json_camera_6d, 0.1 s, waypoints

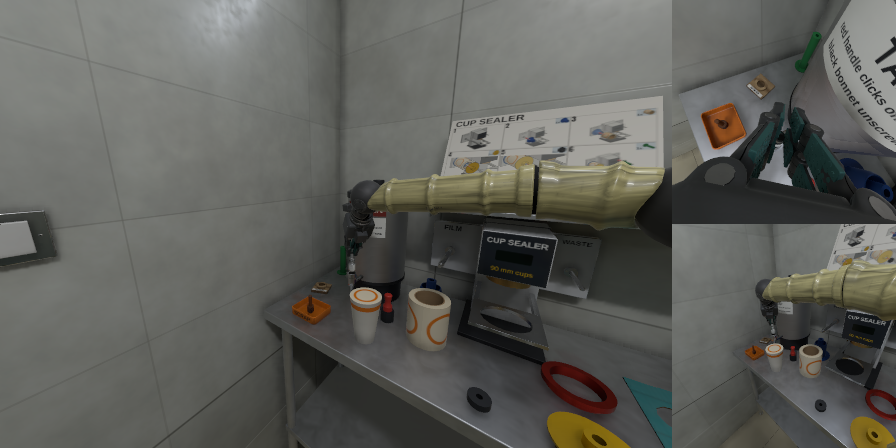R 52 79 755, -12 64 76, 98 -5 20, 11. Base. Camera 477, 0 -98 -22
{"arm": {"position": [0.052, 0.079, 0.755], "rotation": [-0.161, -0.766, 0.622, 0.979, -0.045, 0.198], "gripper": 0.011}, "base": [0.000, 0.000, 0.000]}

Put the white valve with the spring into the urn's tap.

{"arm": {"position": [0.052, 0.085, 0.756], "rotation": [-0.163, -0.769, 0.618, 0.979, -0.048, 0.198], "gripper": 0.007}, "base": [0.001, 0.000, 0.000]}
